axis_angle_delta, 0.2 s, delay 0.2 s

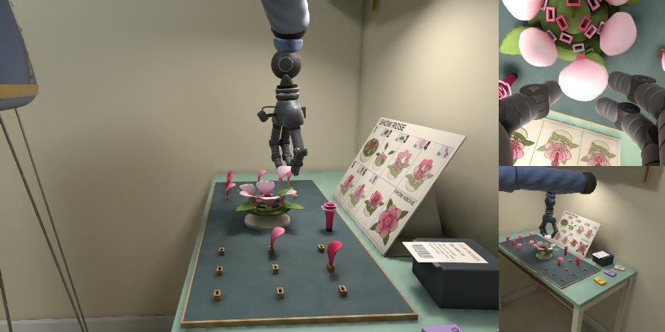R 803 -94 960, 6 4 -100, -5 100 4, 41, tips 0 -33 176, 15 36 178, -15 26 177. Base. Camera 435 -926 1174, 28 93 -23, 96 -29 -2

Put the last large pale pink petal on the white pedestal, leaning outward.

position: 0.0 0.0 -0.7; rotation: -0.75 0.66 0.08 0.2; gripper: 2.6; thumb: 0.0 0.6 -0.2; index: 0.0 -1.1 -0.2; middle: 0.0 0.1 0.0
base: 0.0 0.0 0.0
